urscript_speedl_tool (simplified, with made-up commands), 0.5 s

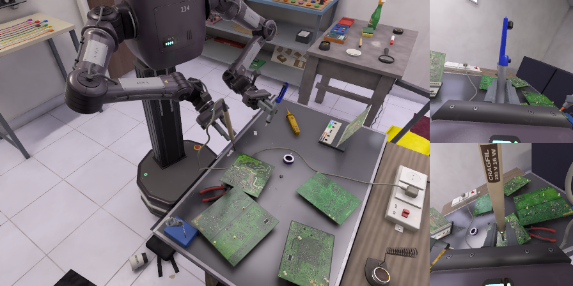R 54 645 703, 65 54 -53, -73 26 -63, 17. L 221 645 845, 53 2 -85, -82 -23 -52, 18. Base. Camera 847, 0 70 72, 100 0 0

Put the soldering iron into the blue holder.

right: speedl(in_tool([0.010, -0.074, -0.032, 0.14, 0.11, 0.00]), a=5)
right: rq_move(255)
left: speedl(in_tool([0.050, -0.133, -0.036, 0.42, -0.19, -0.52]), a=5)
left: rq_move(255)
set_base([0.000, 0.000, 0.000])
